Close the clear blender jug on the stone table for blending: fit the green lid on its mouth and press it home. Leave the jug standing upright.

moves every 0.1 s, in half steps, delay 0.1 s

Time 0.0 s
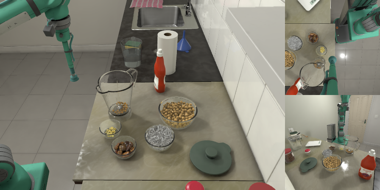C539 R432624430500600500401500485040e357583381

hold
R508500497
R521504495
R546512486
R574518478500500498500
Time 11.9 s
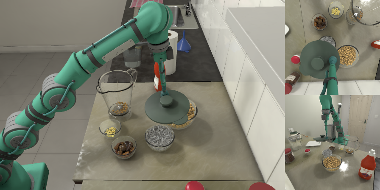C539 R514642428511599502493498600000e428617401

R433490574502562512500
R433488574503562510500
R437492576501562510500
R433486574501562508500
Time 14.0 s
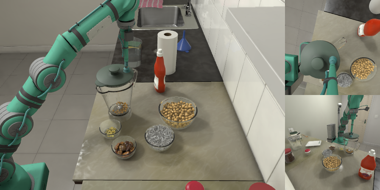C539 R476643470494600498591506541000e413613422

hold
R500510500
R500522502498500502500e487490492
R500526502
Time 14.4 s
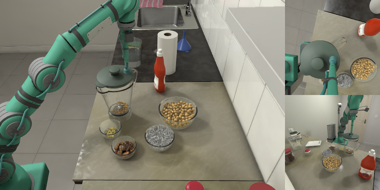C539 R476645470494600498591506541000e412612421

R502524502
R500522502500500500500
R500516502
R500510500
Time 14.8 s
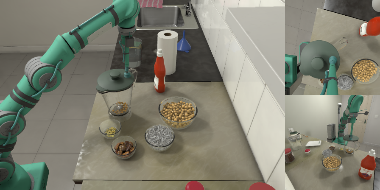C539 R476649470494600498591507541000e410611420

R502512500500500500530
hold
R502512502
hold
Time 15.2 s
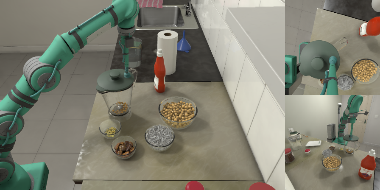C539 R476650470494600498591506541040e409610419

R500504500
hold
hold
hold
R500492500
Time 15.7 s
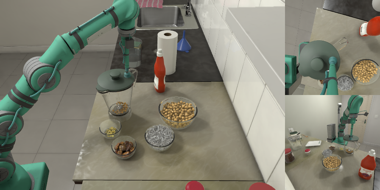C539 R476651470494600498591506541040e409610419

R500480500500500498500
R502464500
R502448500501500496500
R492446497503500496500
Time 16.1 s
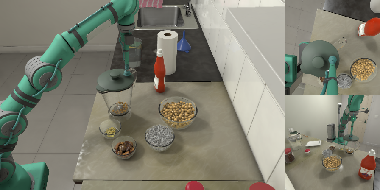C539 R477645470495600498591505541040e410610420

R469448490503500496500
R456460484501500496500
R454478484501500496500
R458494484
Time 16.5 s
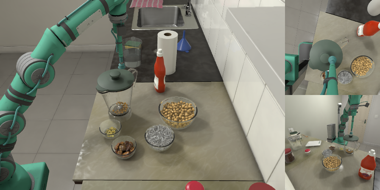C539 R470636468499600499591502541040e405605418

R465496487502500498500
R479498493
R488498496
hold
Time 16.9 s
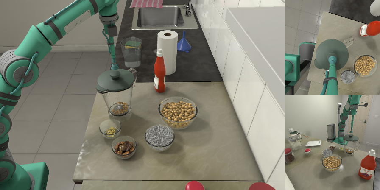C539 R464635466500600500591500541040e396599412

hold
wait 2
Re491482493
R498496498
hold
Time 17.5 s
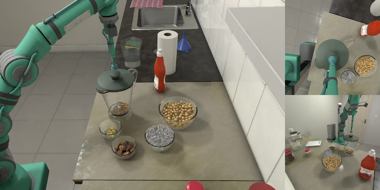C539 R464635466500600500591500541040e396599411

hold
R498498500
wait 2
R500506500
R498514500
R498520500
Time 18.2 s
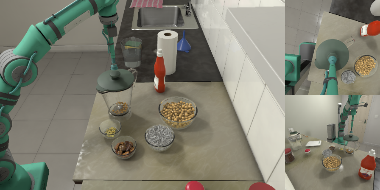C539 R464636466499600500591500541040e395599411

R498520500
R500520500
R498516500500500500460
R500516500
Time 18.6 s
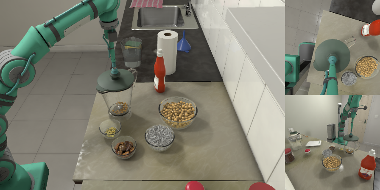C539 R464641466499600500591500541040e394598410

R500518500
R500522500498500500500
R500526500
R500532500498500502500
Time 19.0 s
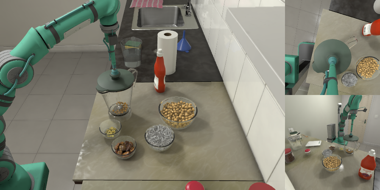C539 R464644466500600500591500541000e393599409

R500544500497500504500
R502554502
R502558500
R500558500
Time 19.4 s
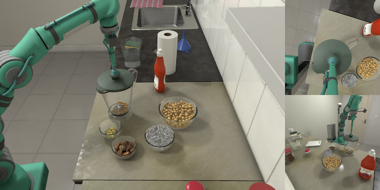C539 R464645466500600500591500541000e392599409

R502560500495500505500
hold
hold
R500544500497500504500
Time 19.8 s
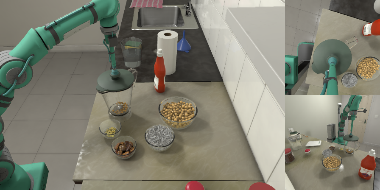C539 R464645466500600500591500541000e393599409

R500528500498500502500
R500510500
R498494500500500500500
R500490500
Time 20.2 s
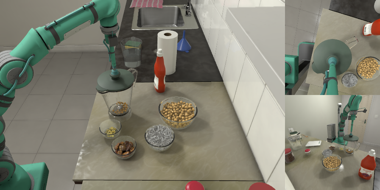C539 R464645466500600500591500541000e393599409

hold
hold
hold
R500502500
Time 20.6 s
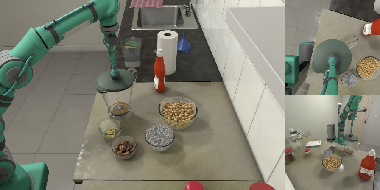C539 R464645465500600500591500541000e392598409

R500508500500500500530
R500506502
hold
hold
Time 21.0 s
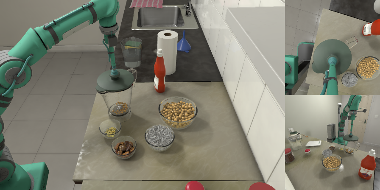C539 R464645465500600500591500541040e392598409

hold
hold
R500506500
R500498500
R500488500
